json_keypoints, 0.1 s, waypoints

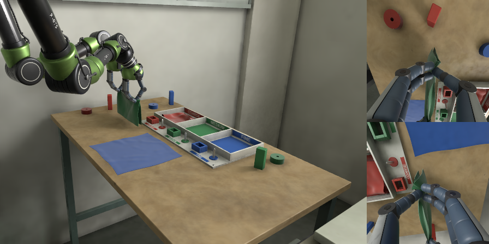R 534 131 133, -2 0 -100, -100 8 2, 0, tips 0 -18 142, 12 -4 143, -12 -5 143. L 548 318 132, -2 1 -100, 100 -8 -2, 0, tips 0 16 142, 12 4 143, -12 5 143. Base. Camera -40 -990 513, 56 75 -35, 81 -59 4
{"right": {"points": [536.7, 131.0, 253.3, 543.8, 130.1, 133.1, 523.9, 131.6, 133.5], "thumb": [0.0, -18.0, 142.5], "index": [11.5, -4.4, 143.0], "middle": [-11.5, -4.6, 143.5]}, "left": {"points": [550.6, 317.7, 252.4, 557.7, 317.7, 132.2, 537.7, 319.2, 132.7], "thumb": [0.0, 16.3, 142.3], "index": [11.5, 4.0, 143.4], "middle": [-11.5, 4.9, 143.4]}, "base": [0.0, 0.0, 0.000]}

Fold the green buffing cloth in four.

{"right": {"points": [537.0, 131.1, 252.8, 543.6, 130.8, 132.6, 523.7, 132.5, 133.2], "thumb": [0.0, 1.0, 133.9], "index": [11.5, -17.0, 135.6], "middle": [-11.5, -19.5, 134.6]}, "left": {"points": [550.7, 318.0, 251.9, 557.8, 318.0, 131.7, 537.8, 319.5, 132.2], "thumb": [0.0, -2.7, 133.8], "index": [11.5, 17.7, 135.3], "middle": [-11.5, 19.5, 134.7]}, "base": [-0.6, 0.7, 0.000]}
